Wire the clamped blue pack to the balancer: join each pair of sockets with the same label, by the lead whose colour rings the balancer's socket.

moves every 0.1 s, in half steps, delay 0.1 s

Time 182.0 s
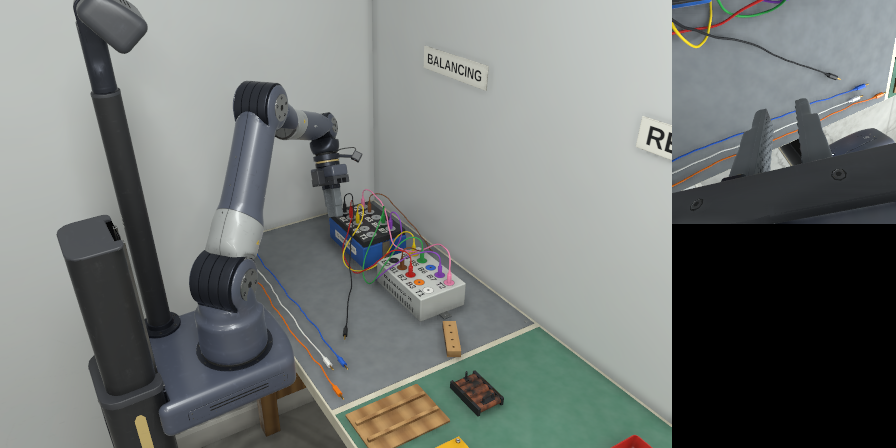C530 R499692592510589457557459429023e463600548

R497504435482478523500
R500508434482478523500
R500512434483476521500
R499518435481476521500
R500526440481478521500
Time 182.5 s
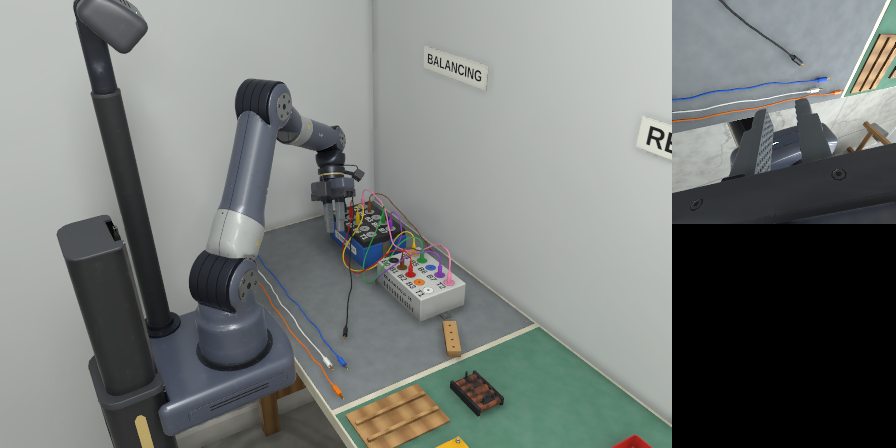C530 R498694574503583444579464450023e465598545

R499538448482478523500
R501548460482476523500
R500558468482476523500
R500562477482476523500
R500566483483476521500
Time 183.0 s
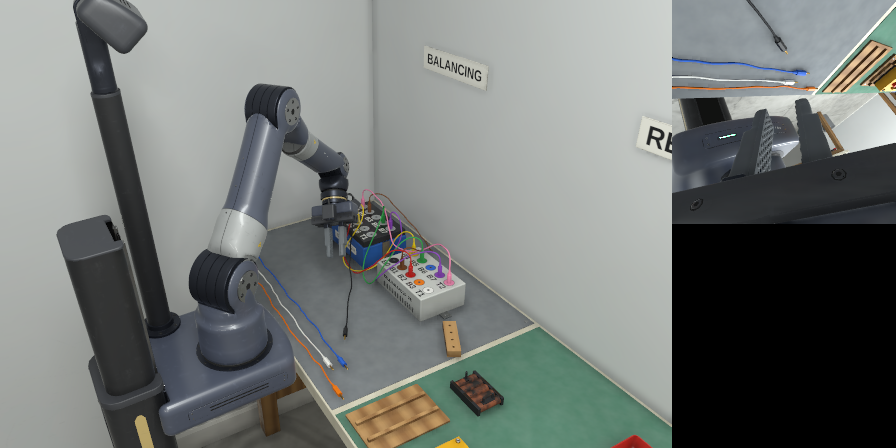C530 R498705562500572431594476475023e470603550

R499568491483476521500
R500568494483478521500
R501560496487482518500
R500552496490486515500
R500542496493488512500
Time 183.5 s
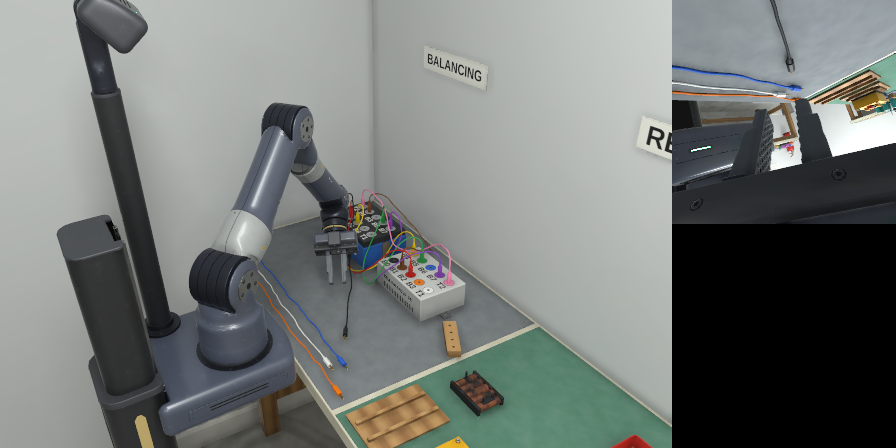C530 R498723560501561420600494497023e475619563

R500530496495490507500
hold
R501502498500500500500
R501498498
hold
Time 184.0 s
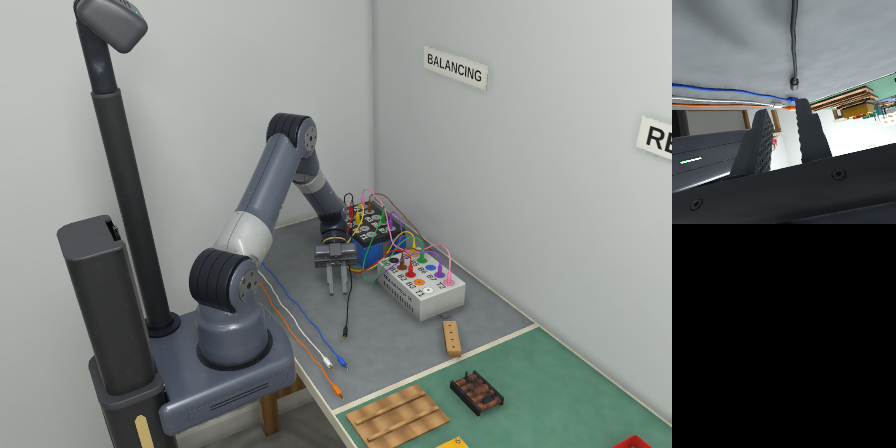C530 R499730559503557418600500504023e476625567

R502504477500502500497
R509516437500504500500
R513524411500506500500
R512528408500508500500
R510530424500506500500
